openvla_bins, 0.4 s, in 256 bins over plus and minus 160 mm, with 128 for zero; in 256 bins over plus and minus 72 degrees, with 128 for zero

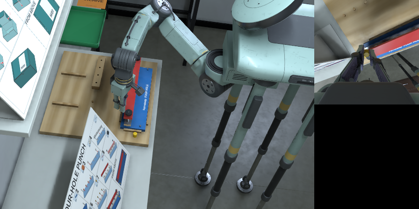R -135 1 1717, -11 63 77, 50 -64 59, 14. Base. Camera 2311, 10 -63 -77

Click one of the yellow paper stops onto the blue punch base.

178 155 147 129 123 121 14 128 128 128
